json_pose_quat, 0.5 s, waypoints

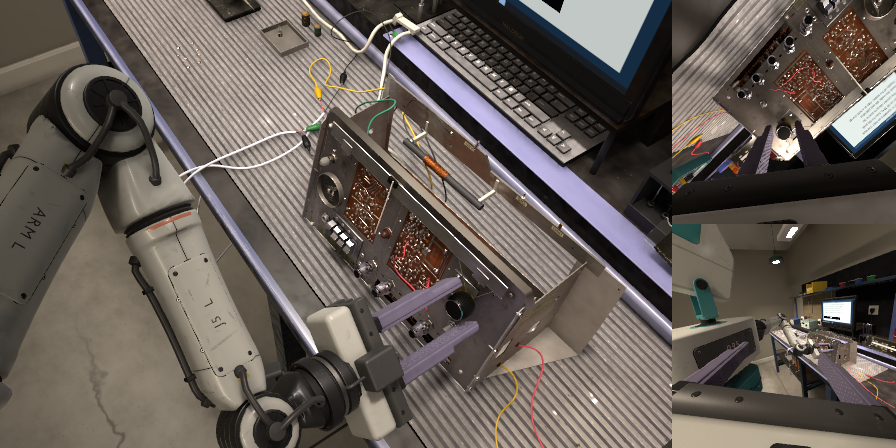R 350 -67 400, -41 91 -7, 89 38 -27, 128. L 392 569 139, 64 74 -22, -52 63 58, 41. Camera 328 219 748, -12 58 -81, 98 21 0
{"right": {"position": [0.350, -0.067, 0.400], "rotation": [0.618, -0.478, -0.553, -0.289], "gripper": 0.128}, "left": {"position": [0.392, 0.569, 0.139], "rotation": [0.456, -0.084, 0.778, 0.424], "gripper": 0.041}}

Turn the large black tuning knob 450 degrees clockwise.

{"left": {"rotation": [0.543, -0.272, 0.735, 0.300]}}
